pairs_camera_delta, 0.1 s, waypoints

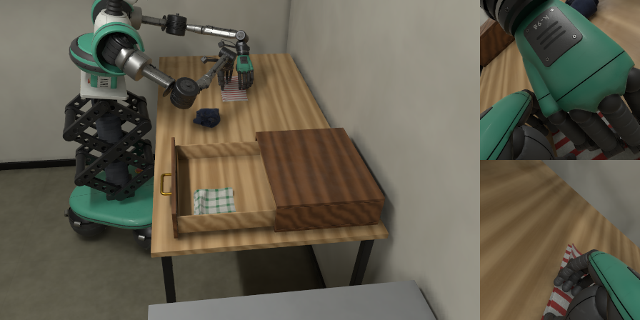R -87 -355 2086, -3 81 59, -14 -59 80, 37, tips 15 21 124, 21 74 126, 4 73 125, -12 74 122, -27 75 109. L 3 -359 2097, -3 81 59, -13 -59 80, 38, tips 15 -20 124, 21 -73 125, 4 -73 126, -13 -74 121, -27 -76 109. Base. Camera 967, 2 -81 -59

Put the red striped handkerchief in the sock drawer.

R: position x=-1 y=+7 z=+4 rotation rx=+0.0 ry=+0.1 rz=+0.0 grip=+1 thumb thumb_x=+0 thumb_y=+1 thumb_z=+0 index index_x=+0 index_y=+0 index_z=+0 little little_x=+0 little_y=+0 little_z=+0 | L: position x=+0 y=+7 z=+5 grip=+1 thumb thumb_x=+0 thumb_y=-1 thumb_z=+0 middle middle_x=+0 middle_y=+0 middle_z=+0 ring ring_x=+0 ring_y=+1 ring_z=+0 little little_x=+0 little_y=+0 little_z=+0 | base forward=+0 left=+0 turn_left=+0.0
